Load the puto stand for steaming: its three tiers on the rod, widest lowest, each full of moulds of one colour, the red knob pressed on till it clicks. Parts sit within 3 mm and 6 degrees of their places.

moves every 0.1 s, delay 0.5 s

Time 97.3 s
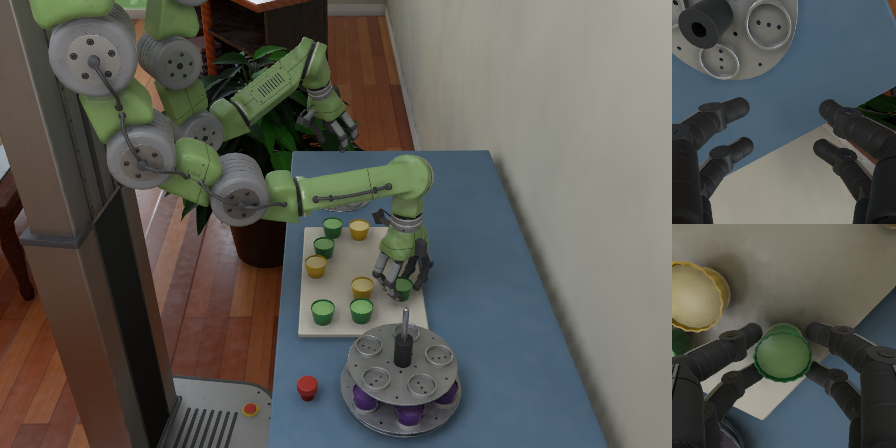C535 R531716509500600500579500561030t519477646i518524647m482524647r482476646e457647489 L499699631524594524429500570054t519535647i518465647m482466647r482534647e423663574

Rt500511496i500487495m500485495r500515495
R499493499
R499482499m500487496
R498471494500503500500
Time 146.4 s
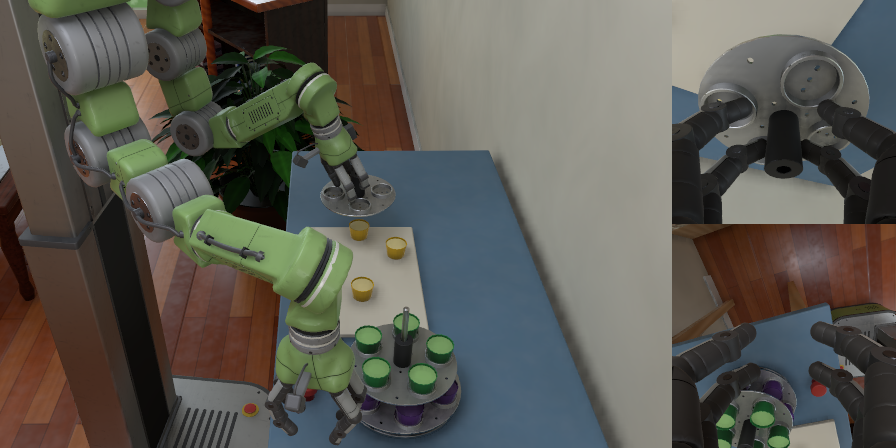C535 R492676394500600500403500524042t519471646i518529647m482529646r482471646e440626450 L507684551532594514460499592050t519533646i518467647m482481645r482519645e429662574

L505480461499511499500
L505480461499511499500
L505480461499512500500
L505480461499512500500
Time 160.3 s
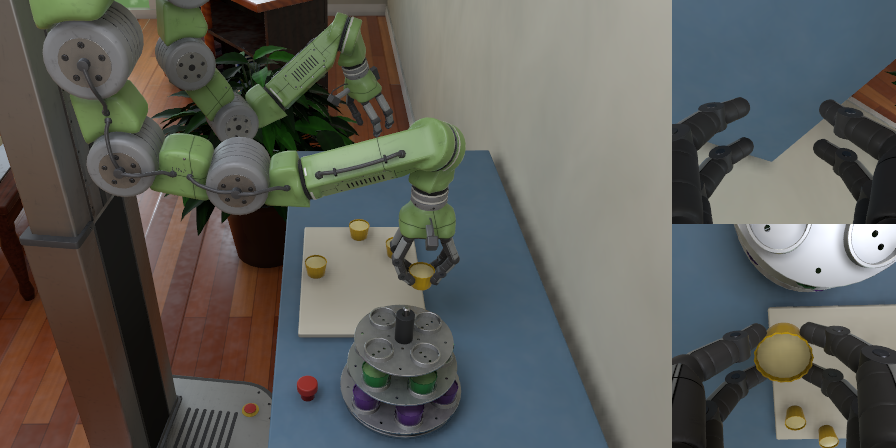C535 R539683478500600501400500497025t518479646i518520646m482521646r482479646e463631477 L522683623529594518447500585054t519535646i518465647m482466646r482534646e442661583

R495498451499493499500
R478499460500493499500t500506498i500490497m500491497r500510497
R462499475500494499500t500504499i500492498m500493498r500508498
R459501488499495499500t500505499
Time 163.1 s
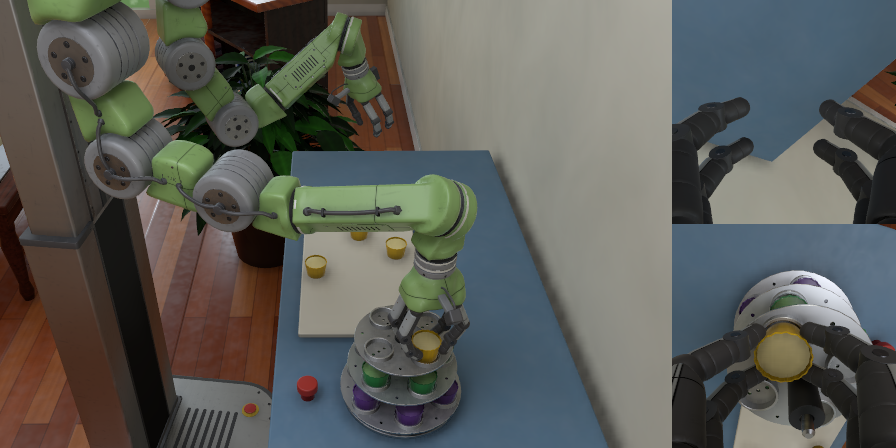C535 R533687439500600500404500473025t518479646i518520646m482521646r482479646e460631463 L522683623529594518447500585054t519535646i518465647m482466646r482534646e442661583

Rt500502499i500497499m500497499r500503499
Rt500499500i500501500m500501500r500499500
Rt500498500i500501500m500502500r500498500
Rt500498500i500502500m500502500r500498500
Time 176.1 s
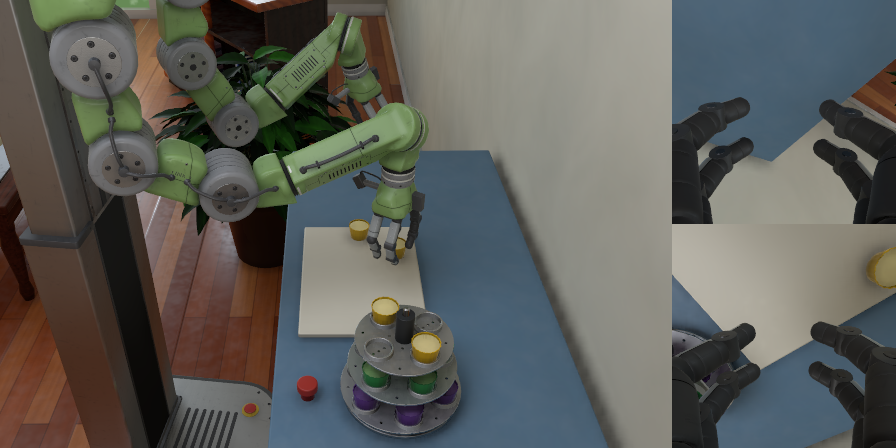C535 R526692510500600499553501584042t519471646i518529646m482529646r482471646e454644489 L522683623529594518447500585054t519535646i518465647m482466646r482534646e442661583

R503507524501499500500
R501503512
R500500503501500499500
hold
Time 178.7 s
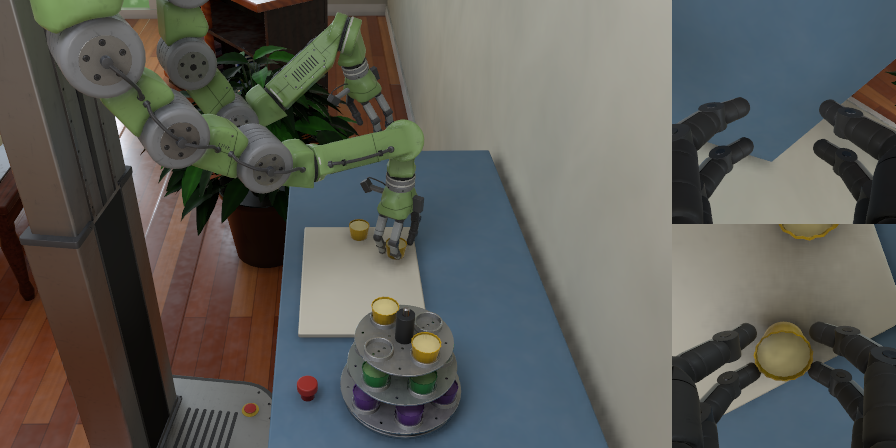C535 R531716543500600500553500585037t519473646i518526646m482526646r482474646e464641505 L522684623529594518447500585054t519535646i518465647m482466646r482534646e442661583

Rt500502499i500494498m500496498r500505498
Rt500506498i500488496m500490497r500510497
R499498499i500489497m500491497
R499488499500499500500m500493498
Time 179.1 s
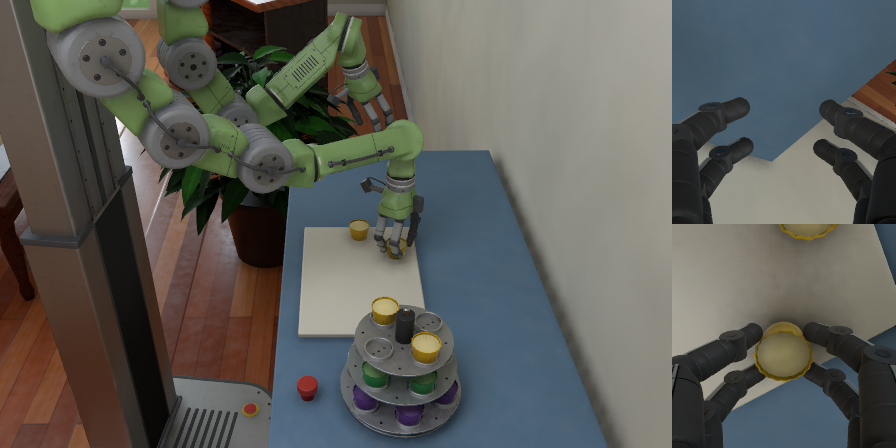C535 R531716543500600500553500585030t519477646i518522647m482523646r482477647e464641505 L522684623529594518447500585054t519535646i518465647m482466646r482534646e442661583

R499477498500497500500
R499466491500492500500
R500461480500487500500i500490497m500492498r500510497e497494490 Le501501500
R501468465500485500500t499507498i500489496m500490497r500512496
R502477453500485501500t499508498i500487496m500489497r500513496
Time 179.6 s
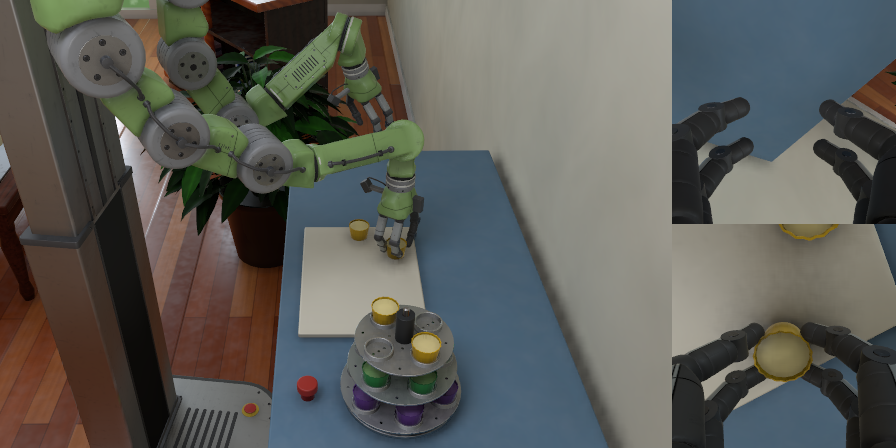C535 R531716543500600500553500585026t519478646i518521646m482520646r482479646e464641505 L522684623529594518447500585054t519535646i518465647m482466646r482534646e442661583

R502482447499484501500
R503482446499484500500
R502483447499484500500
R502483447499484500500
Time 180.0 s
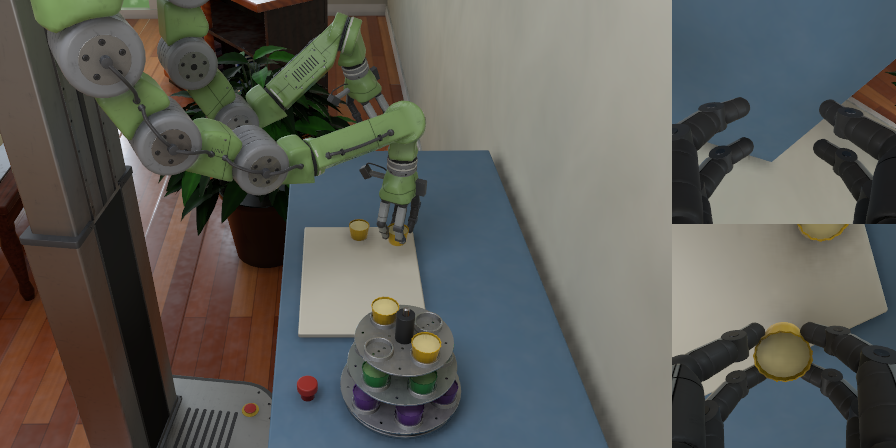C535 R532701537501600500540499592026t519478646i518521646m482520646r482479646e462641500 L522683623529594518447500585054t519535646i518465647m482466646r482534646e442661583

R502483447499484501500
R502482447499484501500
R503482447499484500500
R502483447499484500500e502485481 Le501501500
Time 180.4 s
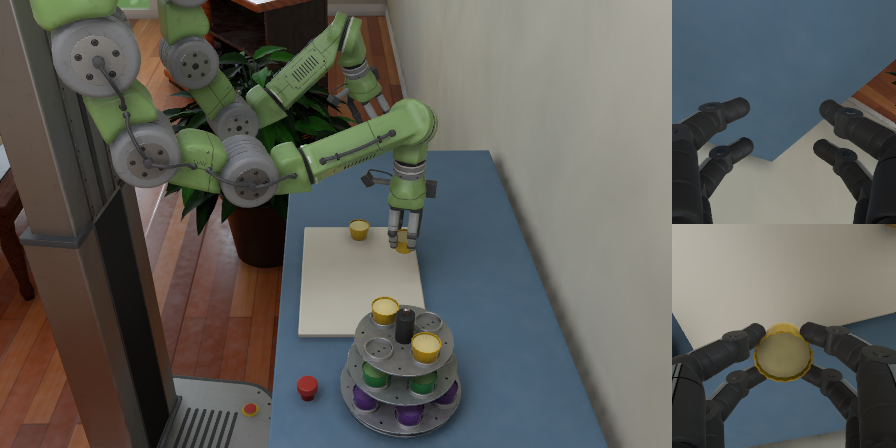C535 R533694518501600501521499598026t519479646i518520646m482520646r482479646e460641493 L522683623529594518447500585054t519535646i518465647m482466646r482534646e442662583

R502483447500484500500
R502483448500484500500
R502482449499485500500
R502485453499486500500
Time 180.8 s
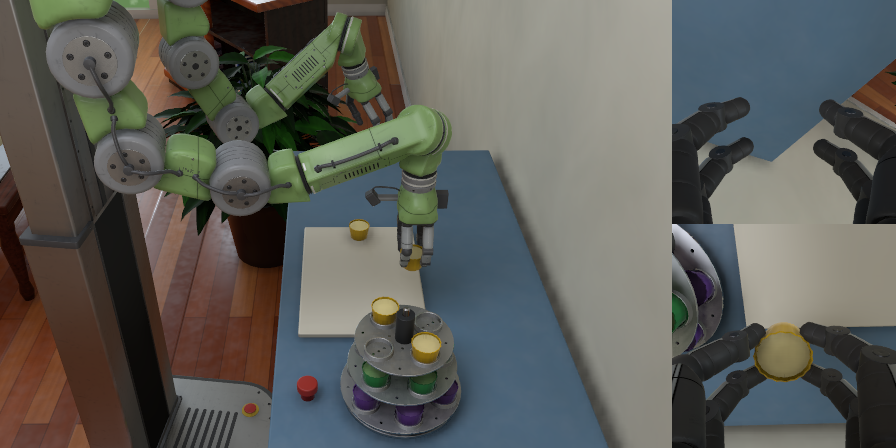C535 R534686492500600500493500600026t519479646i518520646m482520646r482479646e459637482 L522683623529594518447500585054t519535646i518465647m482466646r482534646e442661583

R501496466499490500500
R500506482499495500500
R499507493
hold
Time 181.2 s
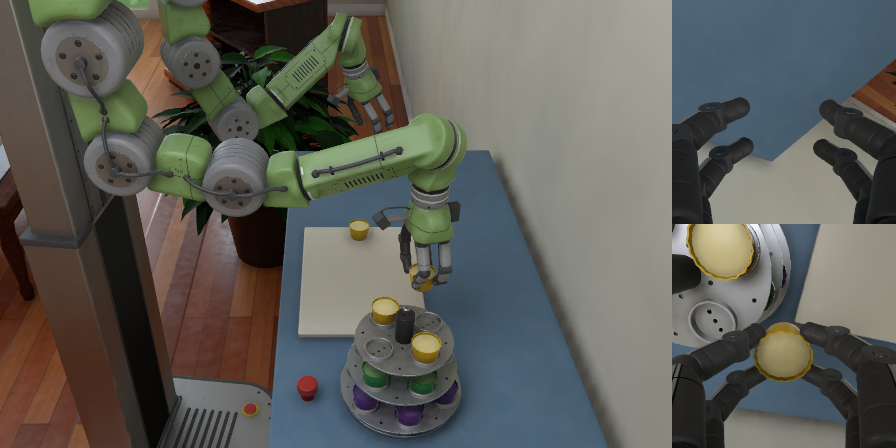C535 R536679472500600501472499596026t519479646i518520646m482520646r482479646e460632475 L522683623529594518447500585054t519535646i518465647m482466646r482534646e442662583

hold
hold
hold
hold
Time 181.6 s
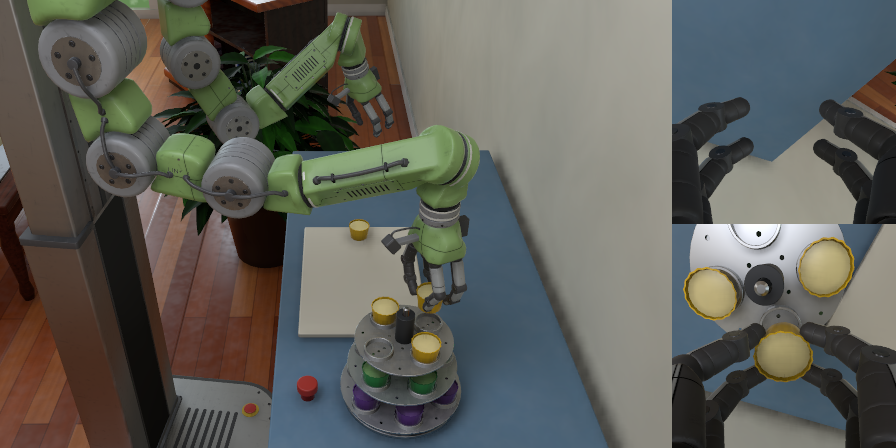C535 R537678457500600500458500591026t519479646i518520646m482520646r482479646e462629470 L522683623529594518447500585054t519535646i518465647m482466646r482534646e442662583

R499507499
R500513500
R500514500
R500512500
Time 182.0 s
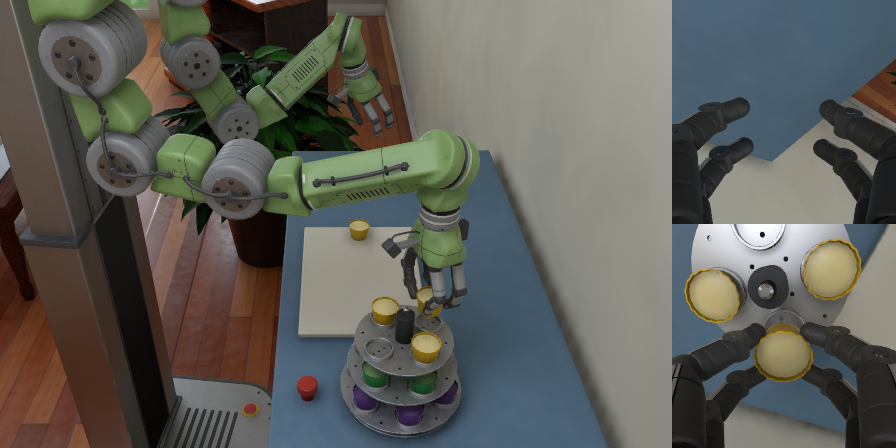C535 R537678457500600500458500591026t519479646i518520646m482520646r482479646e461630470 L522683623529594518447500585054t519535646i518465647m482466646r482534646e442662583

R499510500
R499508500
R499504500
hold
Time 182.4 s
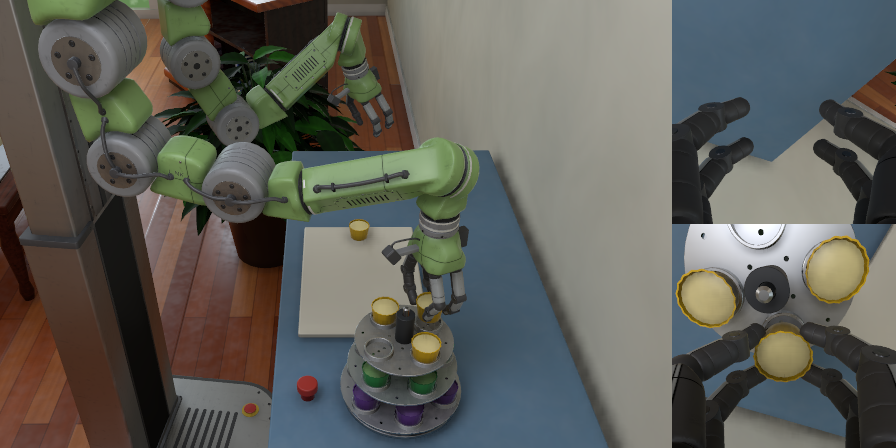C535 R537682457500600500458500591026t519479646i518520646m482520646r482479646e461631470 L522683623529594518447500585054t519535646i518465647m482466646r482534646e442662583

hold
Rt500504498i500494498m500495498r500507498
Rt501500500i500499500m500499500r500501500
Rt500499500i500501500m500501500r500499500
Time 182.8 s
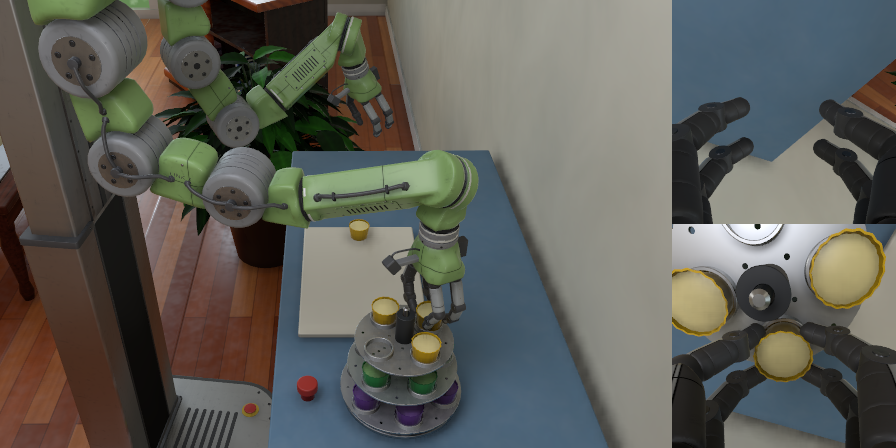C535 R537687457500600500458500591026t519479646i518520646m482520646r482479646e461633470 L522683623529594518447500585054t519535646i518465647m482466646r482534646e442662583

Rt500498500i500501500m500501500r500498500
Rt499498500i500502500m500502500r500498500
Rt499497500i500503500m500503500r500497500
Rt500494500i500507500m500508500r500493500
Rt500494500m500507500r500494500
Rt500497500m500505500r500496500
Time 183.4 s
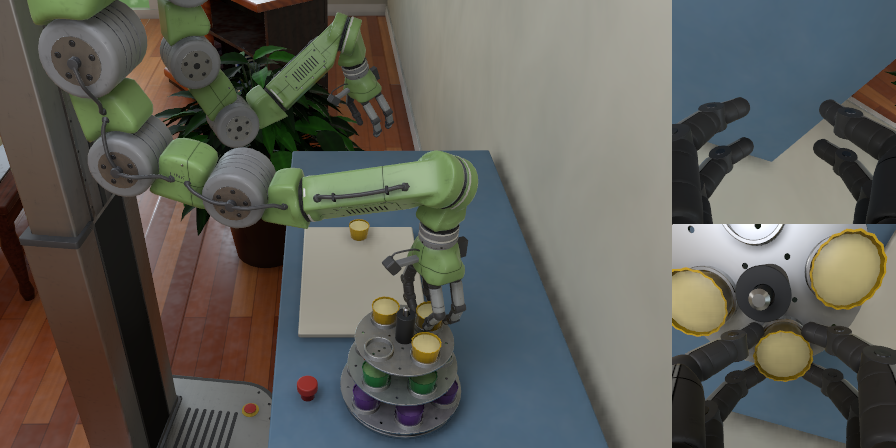C535 R537687457500600500458500591030t519476646i518523646m482522646r482477646e461634470 L522683623529594518447500585054t519535646i518465647m482466646r482534646e442662583

hold
R498493500
R498481500
R497475507
R494478521
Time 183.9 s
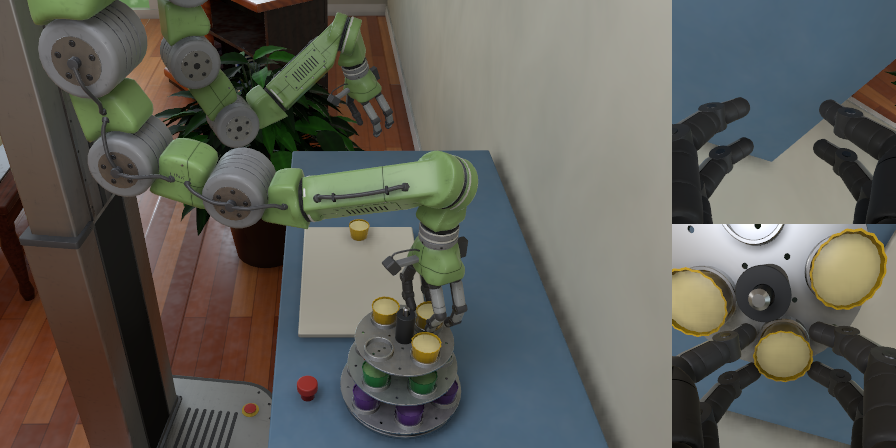C535 R537687457500600500458500591042t519470646i518529646m482529646r482471647e461634470 L522683623529594518447500585054t519535646i518465647m482466646r482534646e442662583

R490489536
R487503545
R486512550
R487515551
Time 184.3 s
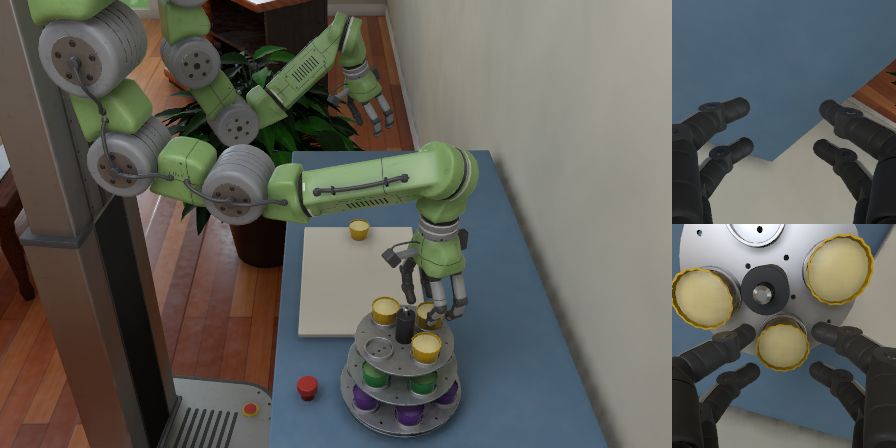C535 R537680458501600500458500591043t518471646i518529646m482529646r482471647e461631470 L522683623529594518447500585054t519535646i518465647m482466646r482534646e442662583

R487515551
R486515550
R486515551
R486515550
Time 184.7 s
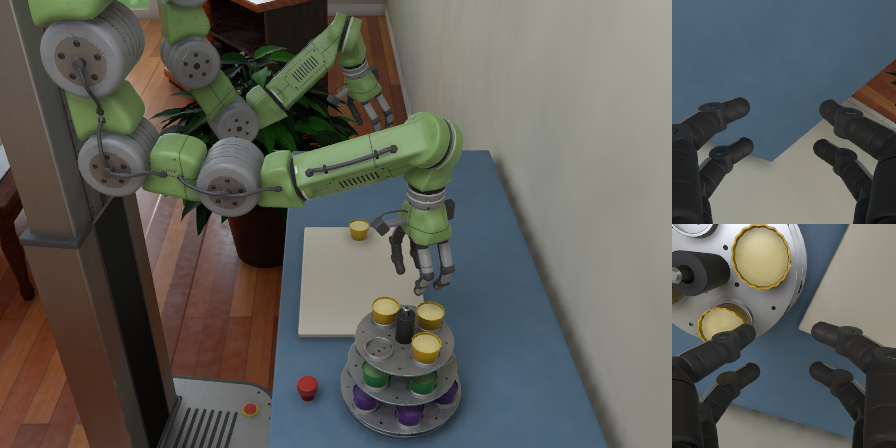C535 R532680477500600499458501591043t518471646i518529646m482529646r482471647e456634477 L521683623529594518447500585054t519535646i518465647m482466646r482534646e442662583

R486515550
R487515550
R486515551501501500500
R487514550
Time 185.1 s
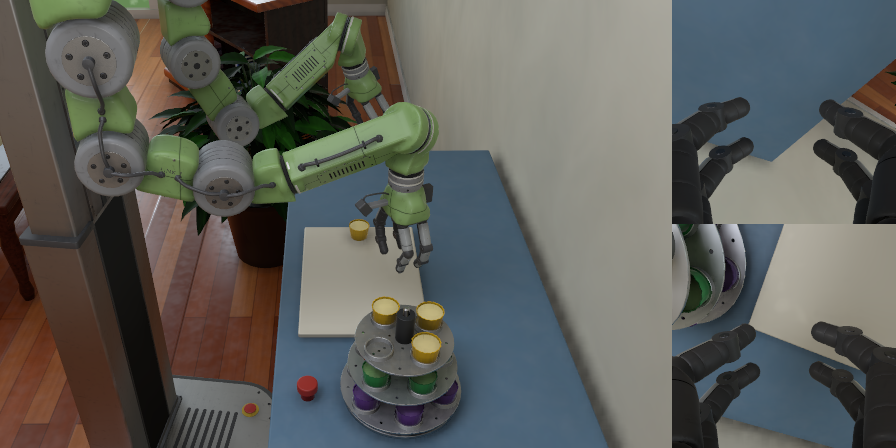C535 R527686496500600499458501591043t518471646i518529646m482529646r482471647e453638483 L522683623529594518447500585054t519535646i518465647m482466646r482534646e442662583

R486514551
R486514550e502499520
R487514550
R487514550
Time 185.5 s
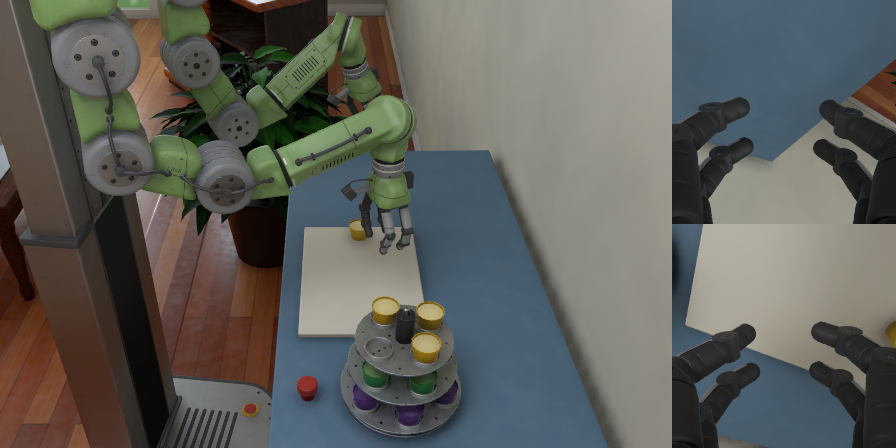C535 R521694522500600499459501591043t518471646i518529646m482529646r482471647e450643493 L522683623529594518447500585054t519535646i518465647m482466646r482534646e442662583

R488512543
R491508532
R494504519
R497501507
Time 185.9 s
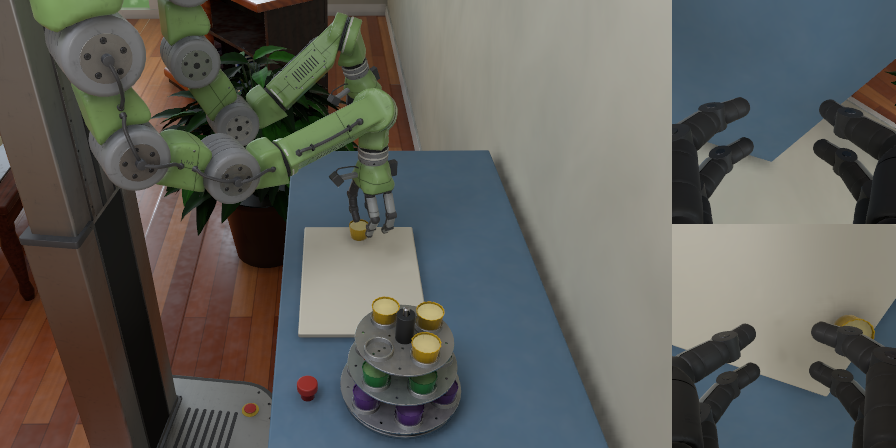C535 R515700544500600499459501591043t518471646i518529646m482529646r482471647e451643502 L522683623529594518447500585054t519535646i518465647m482466646r482534646e442662583

hold
hold
hold
hold
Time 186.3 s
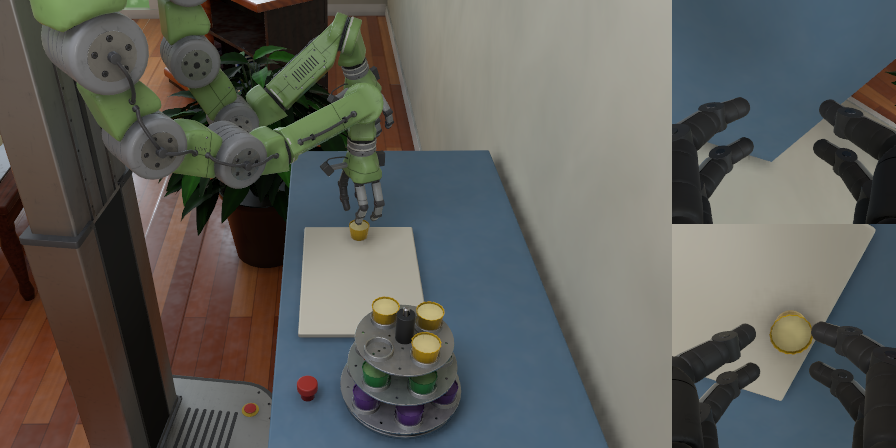C535 R511705560500600499459501591043t518471646i518529646m482529646r482471647e452641510 L522684623529594518447500585054t519535646i518465647m482466646r482534646e442662583

R499506499
R499514499
R499519499
R499519499
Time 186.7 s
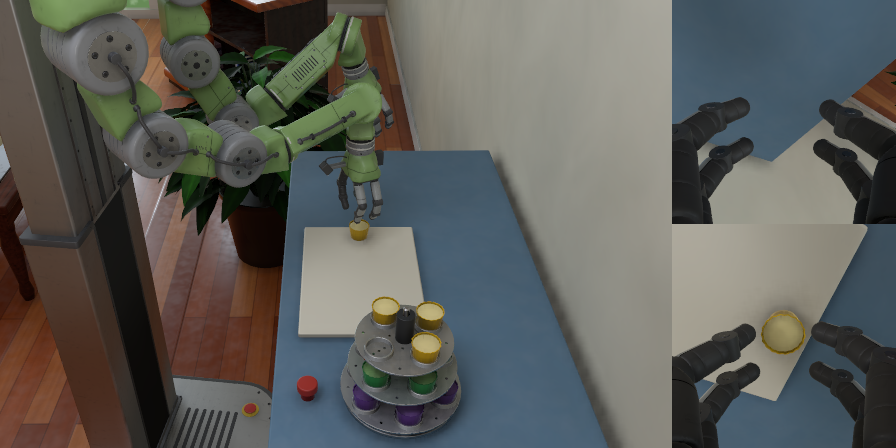C535 R511705560500600500459500591043t518471646i518529646m482529646r482471647e452642510 L522683623529594518447500585054t519535646i518465647m482466646r482534646e442662583

R499517499
R499513499
R499507499
R499502499
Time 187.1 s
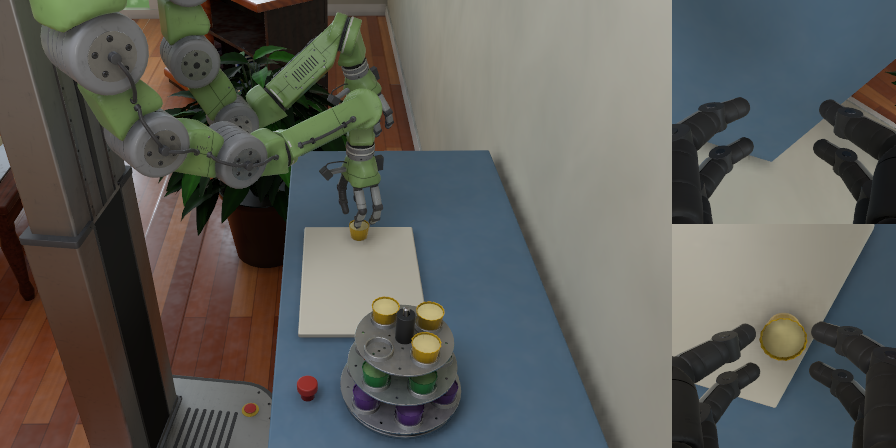C535 R512710560500600500459500591043t518471646i518529646m482529646r482471647e453643510 L522684623529594518447500585054t519535646i518465647m482466646r482534646e442662583

hold
hold
Rt500502500i500498500m500498500r500503500
Rt500504500i500495500m500496500r500505500
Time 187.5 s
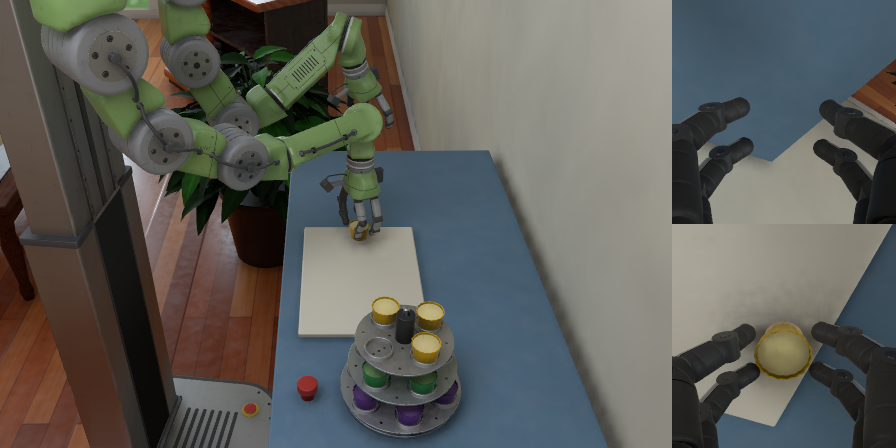C535 R512716560500600500459500591043t518471646i518529646m482529646r482471647e453644510 L522684623529594518447500585054t519535646i518465647m482466646r482534646e442662583

hold
Rt500504500i500495500m500496500r500505500
Rt500504500i500496500m500496500r500505500
Rt500504500i500496500m500496500r500505500
Rt500504500i500496500m500496500r500505500
Rt500501500i500501500m500496500r500500499
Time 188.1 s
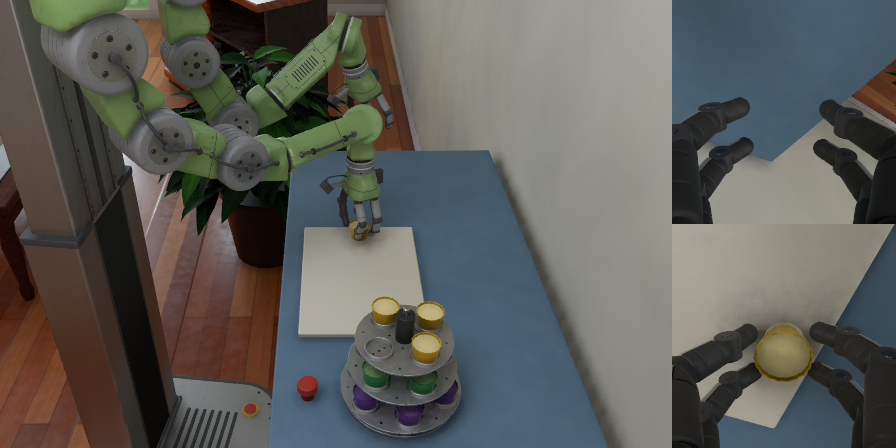C535 R512716560500600500459500591036t518474646i518526646m482526646r482475647e453644510 L522684623529594518447500585054t519535646i518465647m482466646r482534646e442662583

Rt500502500i500495499m500496499r500505499
Rt500505498i500490497m500491497r500510497
R499498499t500509497i500485495m500487496r500515495
R499488499i500487496m500488496
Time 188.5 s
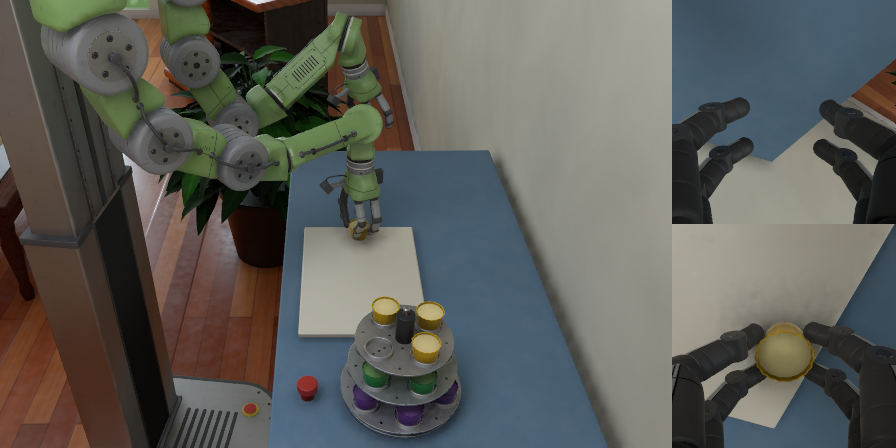C535 R512716560500600500459500591029t518478646i518523647m482523646r482478647e453644510 L522683623529594518447500585054t519535646i518465647m482466646r482534646e442662583

R499477498
R498467491
R497462481t500507498
R496468466
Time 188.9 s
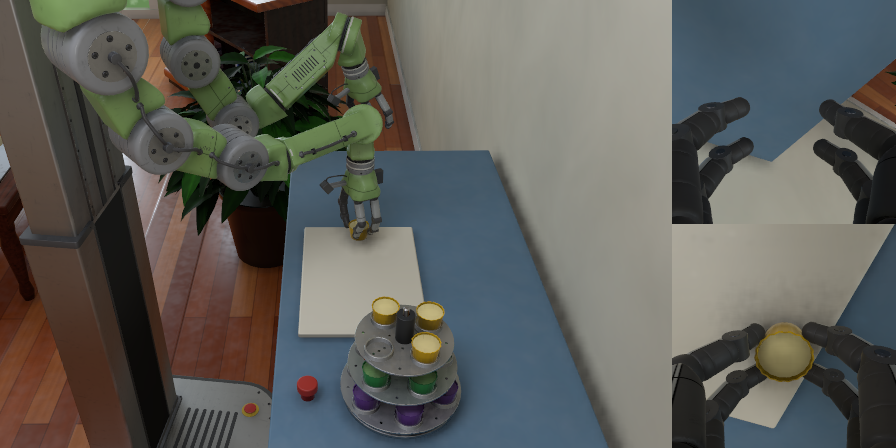C535 R512716560500600500459500591026t518479646i518521646m482521646r482479646e453644510 L522684623529594518447500585054t519535646i518465647m482466646r482534646e442662583

R495478453
R495484448
R495484447
R495484447
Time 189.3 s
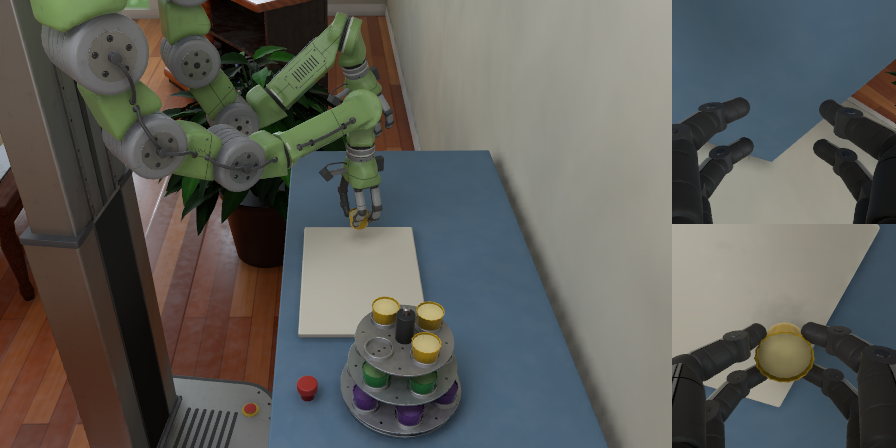C535 R511705557501600500459500591026t519479646i518521646m482521646r482480646e452643509 L522684623529594518447500585054t519535646i518465647m482466646r482534646e442662583

R495484448e486494478 Le501501500
R495484449
R495485448
R495485447
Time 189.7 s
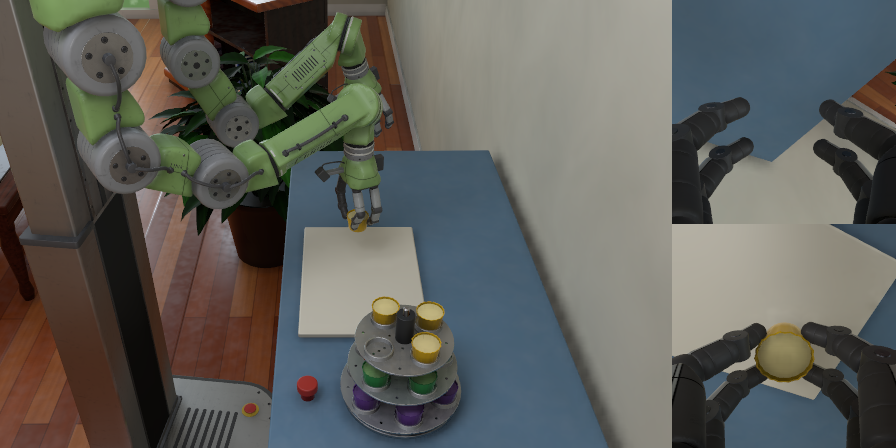C535 R510695535501600501459500591026t519479646i518521646m482521646r482480646e444645495 L522683623529594518448500585054t519535646i518465647m482466646r482534646e442662583

R495484447
R495484447
R495484447
R496484447
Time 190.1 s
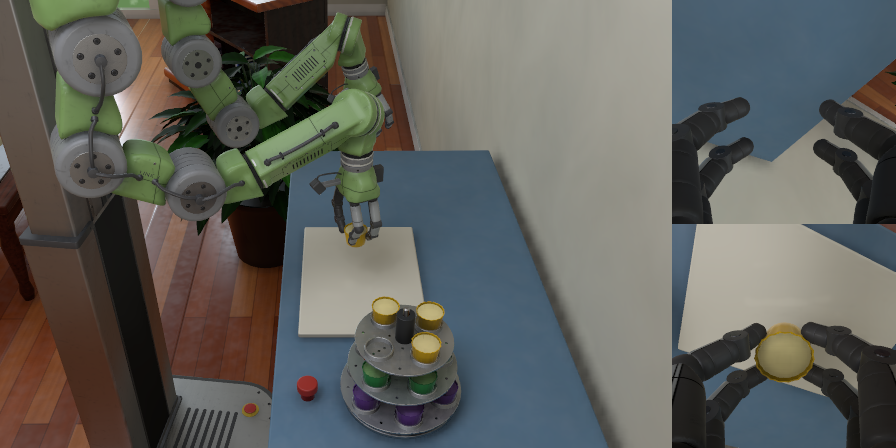C535 R508688513501600501459500591026t519479646i518521646m482521646r482480646e437643486 L522684623529594518447500585054t519535646i518465647m482466646r482534646e442662583

R497485447
R500488447
R504490447
R509493447
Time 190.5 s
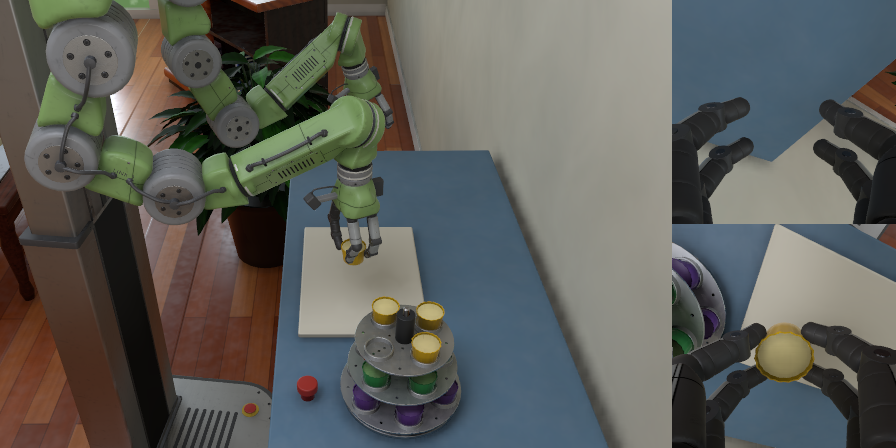C535 R506682493501600501459500591026t519479646i518521646m482521646r482480646e433641481 L522683623529594518447500585054t519535646i518465647m482466646r482534646e442662583

R514495448
R517498450
R517501454
R511507468e515498488
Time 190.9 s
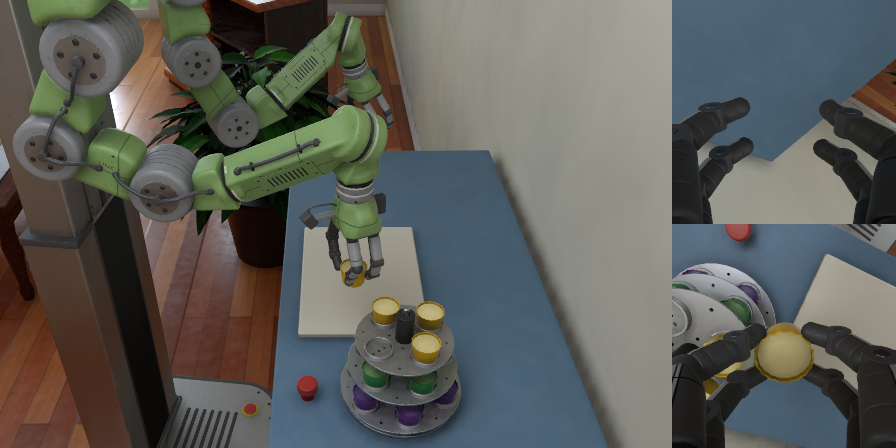C535 R507676468500600501459499591026t519479646i518521646m482521646r482480646e433635475 L521683623529594518447500585054t519535646i518465647m482466646r482534646e442662583

R505512483e507502494
R501509494
hold
hold
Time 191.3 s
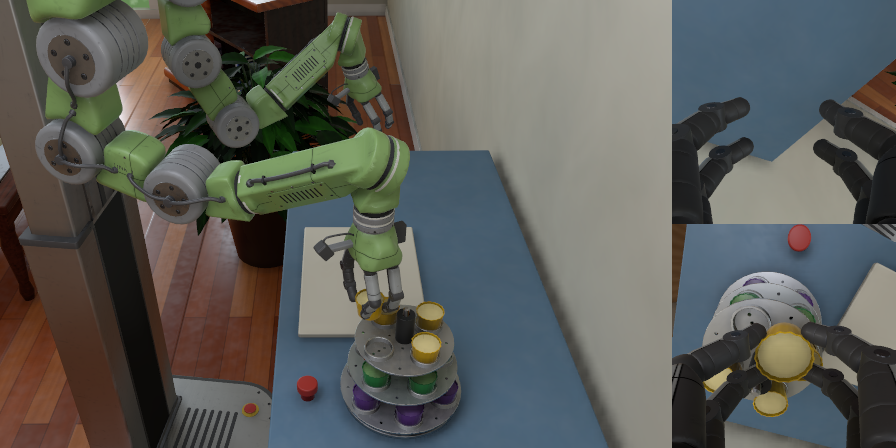C535 R514675446500600501459499591026t519479646i518521646m482521646r482480646e443632468 L522683623529594518448500585054t519535646i518465647m482466646r482534646e442662583

R499500500
hold
hold
R500507500
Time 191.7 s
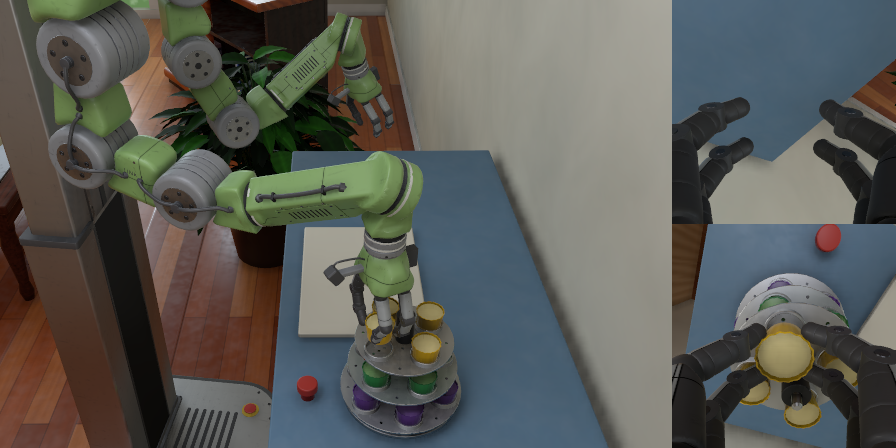C535 R515678442500600500459500591026t519479646i518521646m482521646r482480646e444633467 L522683623529594518447500585054t519535646i518465647m482466646r482534646e442662583

R500514501
R500515501
R499513501
R499511500
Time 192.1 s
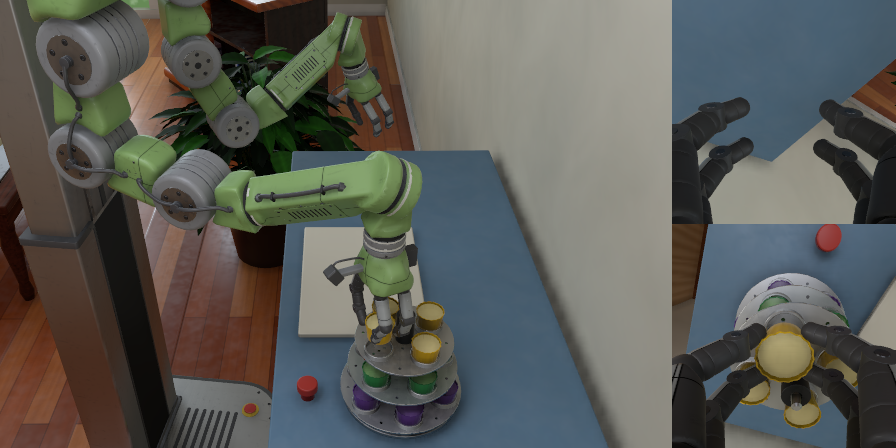C535 R515679442500600500459500591026t519479646i518521646m482521646r482480646e444633467 L522683623529594518447500585054t519535646i518465647m482466646r482534646e442662583

R499508500
R499504500
hold
hold
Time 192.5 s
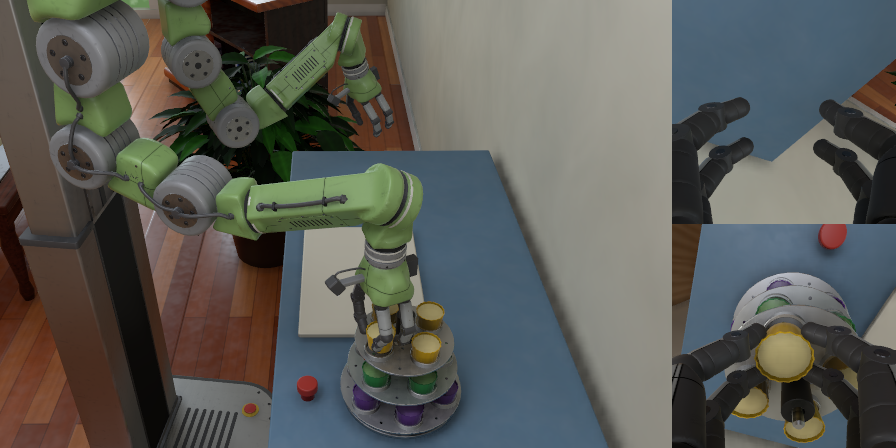C535 R516685442500600500459500591026t519479646i518521646m482521646r482480646e444636467 L522683623529594518447500585054t519535646i518465647m482466646r482534646e442662583

hold
Rt500504499i500494499m500494499r500506499
Rt499500500i500499500m500499500r500500501
Rt500499500i500501500m500501500r500499500
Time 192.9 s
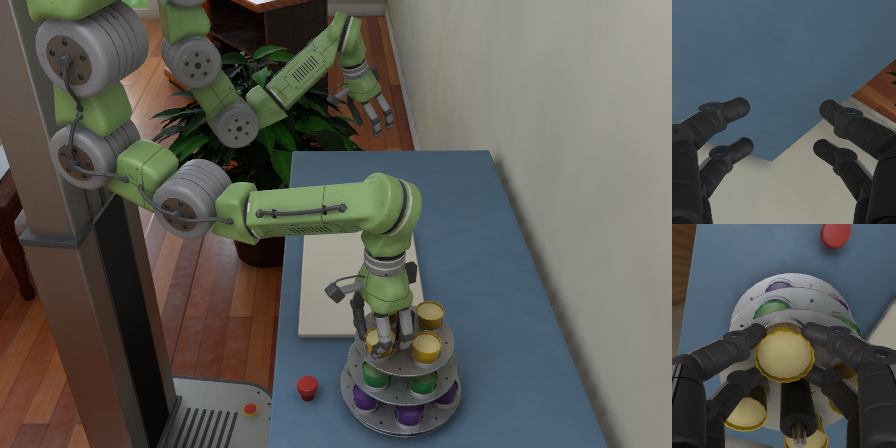C535 R516687442500600500459500591026t519479646i518521646m482521646r482480646e444637467 L521683623529594518447500585054t519535646i518465647m482466646r482534646e442662583

R499501500t500498500i500502500m500502500r500499500
Rt500498500i500502500m500502500r500498499
Rt500497500i500503500m500503500r500497500
Rt500495500i500505500m500506500r500493500
Rt500495500
hold
Ri500502500m500503500
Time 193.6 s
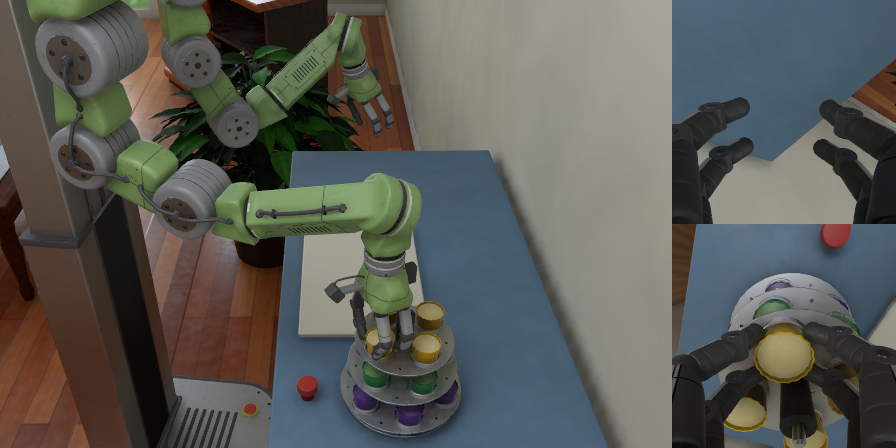C535 R516687442500600500459500591029t519477646i518523646m482523646r482478647e444637467 L522683623529594518447500585054t519535646i518465647m482466646r482534646e442662583

R499493500500501500500m500503500
R499483500500504500500m500503501
R496474501500508500500m500501500
R490470502500513500500m500499500
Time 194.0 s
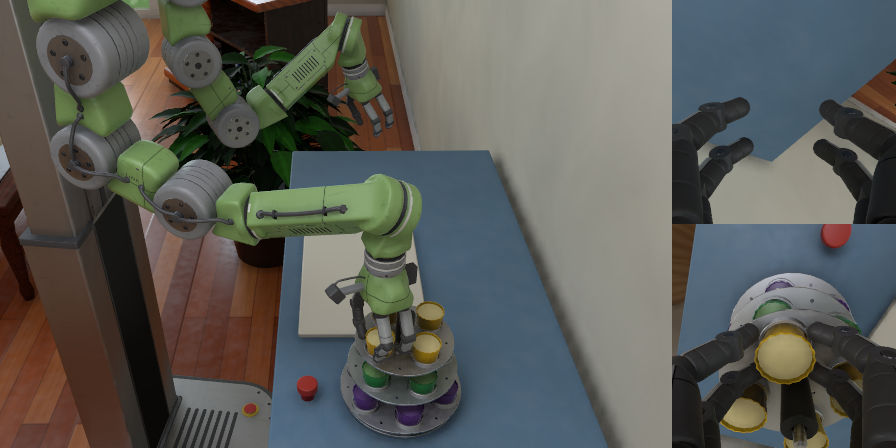C535 R516687442500600500459500591040t519472646i518528647m482527646r482472647e444637467 L522683623529594518447500585054t519535646i518465647m482466646r482534646e442662583

R480477503500517500500
R469490504501519500500
R465504505501519501500
R467515505500519501500
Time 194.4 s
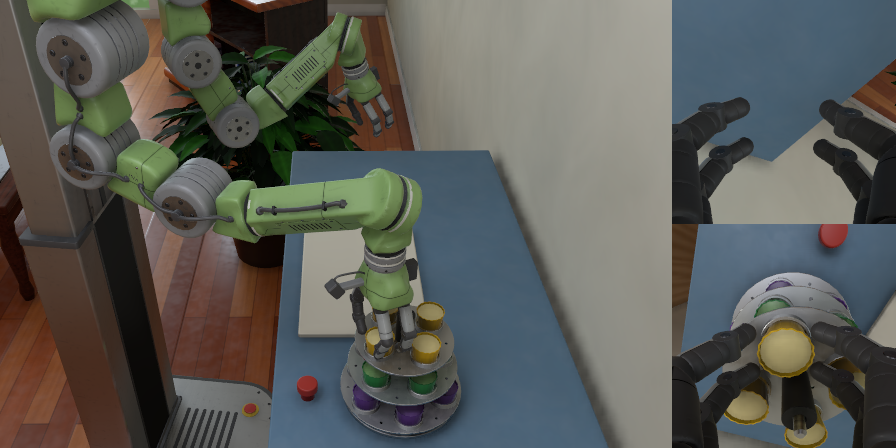C535 R516682442500600500463500593042t519471646i518529647m482531647r482471647e444635467 L522683623529594518447500585054t519535646i518465647m482466646r482534646e442662583

R472523504500519501500
R478530503500518501500
R483533502500518501500
R484534502500518500500
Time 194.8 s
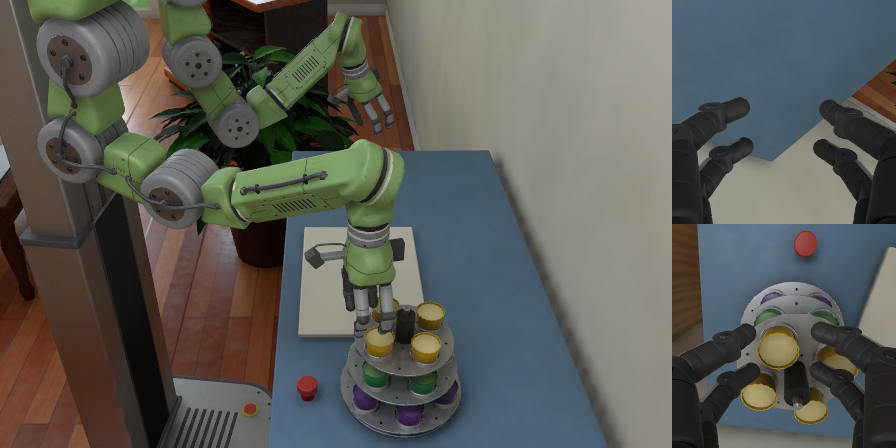C535 R506675444501600500488500599042t519471646i518529647m482530646r482471647e435635470 L522683623529594518447500585054t519535646i518465647m482466646r482534646e442662583

R483534503500518500500
R483534503500519500500
R485531502500517500500
R489526501500514500500
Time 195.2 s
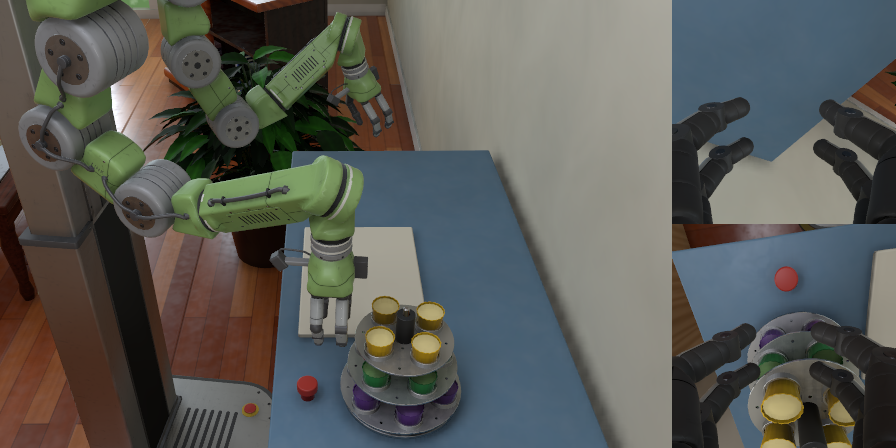C535 R495686445500600500516500599042t519471646i518529647m482529646r482471647e425644473 L521683623529594518447500585054t519535646i518465647m482466646r482534646e442662583

R493517501500510499500
R496508501
hold
hold
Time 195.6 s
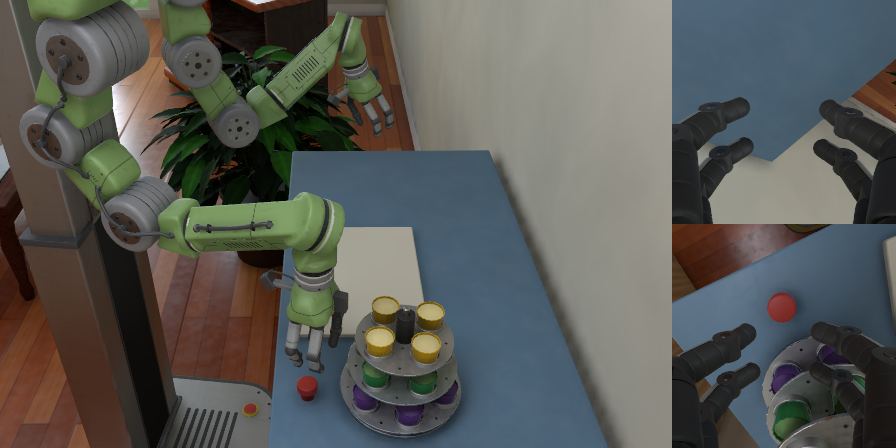C535 R489699446500600500540500592042t519471646i518529647m482529646r482471647e419650475 L522683623529594518447500585054t519535646i518465647m482466646r482534646e442662583

hold
R499506500
R499514500
R499519501
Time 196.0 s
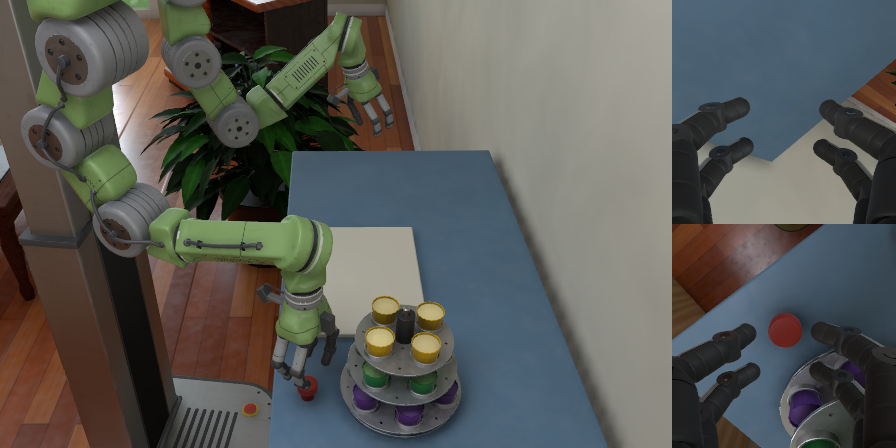C535 R486707447500600500553500585042t519471646i518529647m482529646r482471647e415654477 L522683623529594518447500585054t519535646i518465647m482466646r482534646e442662583

R500519501
R500517500500500500500
R499513500
R499507500
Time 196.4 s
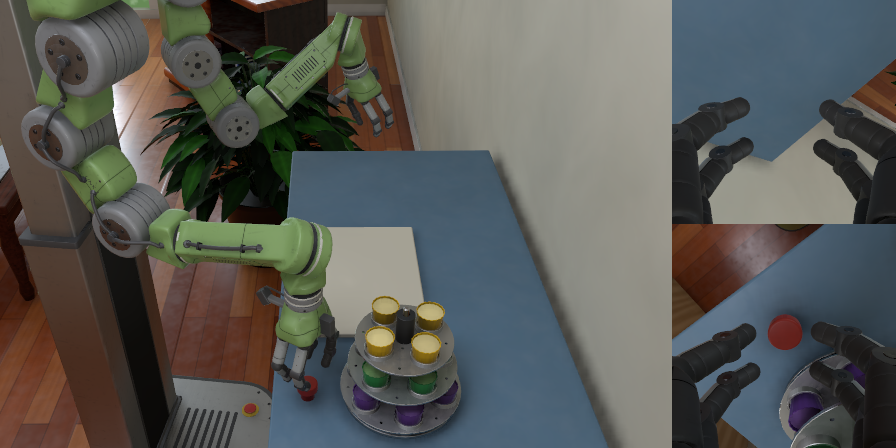C535 R486710447500600500553500585042t519471646i518529647m482529646r482471647e415655477 L522683623529594518447500585054t519535646i518465647m482466646r482534646e442662583

hold
R498500500
hold
hold
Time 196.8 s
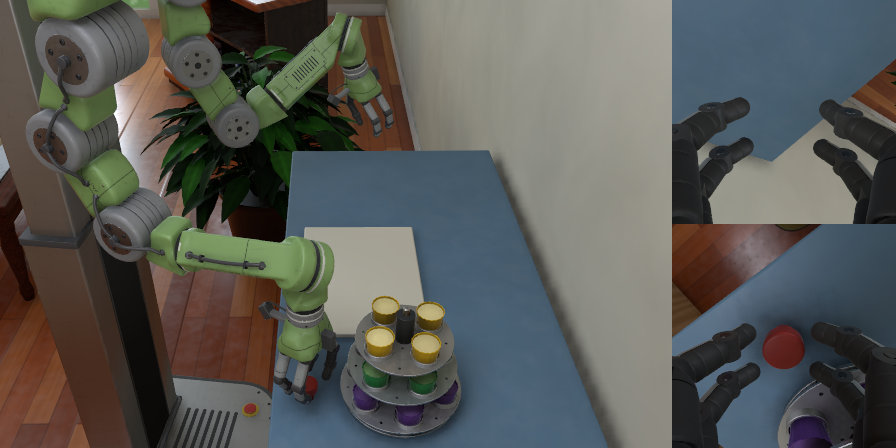C535 R486718447500600500553500585042t519471646i518529647m482529646r482471647e415656477 L522683623529594518447500585054t519535646i518465647m482466646r482534646e442662583

hold
Rt500504500i500495500m500495500r500505500
hold
Rt500504500i500495500r500505500
